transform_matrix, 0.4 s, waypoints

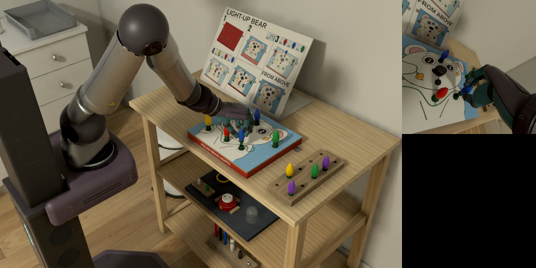R 481 -135 91, 17 -16 -97, 88 -41 23, 12, tips 16 32 124, 24 59 125, 7 58 125, -10 43 56, -22 42 51. Base. Camera -244 -885 876, 48 64 -60, 77 -63 -5
matrix: 0.437 0.882 0.175 0.481 0.897 -0.413 -0.157 -0.135 -0.066 0.225 -0.972 0.091; gripper: 0.012; thumb: 0.016 0.032 0.124; index: 0.024 0.059 0.125; middle: 0.007 0.058 0.125; ring: -0.010 0.043 0.056; little: -0.022 0.042 0.051
base: 0.000 0.000 0.000

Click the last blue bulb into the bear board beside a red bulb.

matrix: 0.437 0.883 0.172 0.481 0.897 -0.413 -0.159 -0.135 -0.070 0.224 -0.972 0.080; gripper: 0.000; thumb: 0.017 0.054 0.115; index: 0.022 0.050 0.122; middle: 0.006 0.046 0.119; ring: -0.010 0.044 0.056; little: -0.021 0.041 0.051
